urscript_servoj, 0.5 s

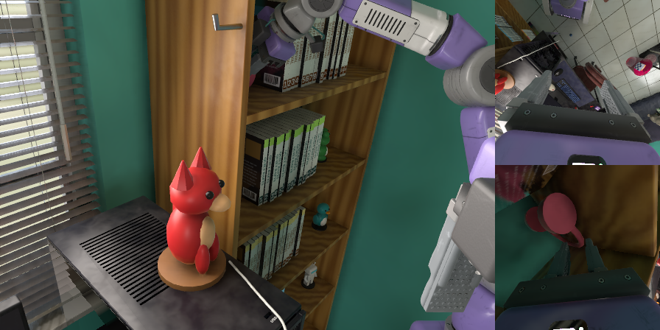R joints 4 7 -4 64 -40 63 -41, 500 -469 1429, 57 -45 -69, -25 70 -67, 31. L joints -33 13 -12 60 -17 114 15, 377 174 1412, 0 0 -100, 0 100 0, 94. Torso joints 301. Camera 537 298 1600, -8 -88 -46, -100 5 7
servoj([0.0771, 0.1299, -0.0666, 1.1087, -0.6905, 1.0942, -0.7077]) # right
rq_move(171) # right
servoj([-0.5745, 0.2286, -0.2095, 1.0458, -0.3051, 1.9832, 0.2598]) # left
rq_move(0) # left
set_torso([0.301])

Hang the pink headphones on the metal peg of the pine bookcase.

servoj([0.1356, 0.2971, -0.0602, 0.8751, -0.6350, 1.2176, -1.0475]) # right
